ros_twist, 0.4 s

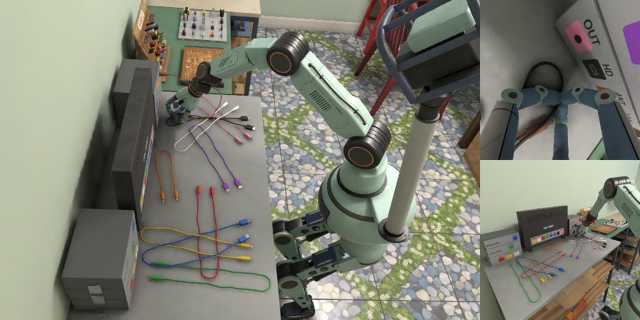R 588 -327 8, 52 -4 -85, 36 -90 26, 0, tips 0 -8 133, 6 4 135, -6 6 133. Base. Camera 481 932 1123, -9 -68 -73, -100 4 9

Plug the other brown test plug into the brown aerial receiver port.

twist: {linear: {x: -0.005, y: 0.087, z: 0.041}, angular: {x: 0.00, y: 0.00, z: 0.53}}
gripper: {position: 0.000}
thumb: {thumb_x: 0.000, thumb_y: 0.000, thumb_z: 0.000}
index: {index_x: 0.000, index_y: 0.000, index_z: 0.000}
middle: {middle_x: 0.000, middle_y: 0.000, middle_z: 0.000}
cmd_vel: {linear: {x: 0.000, y: 0.000}, angular: {z: 0.000}}
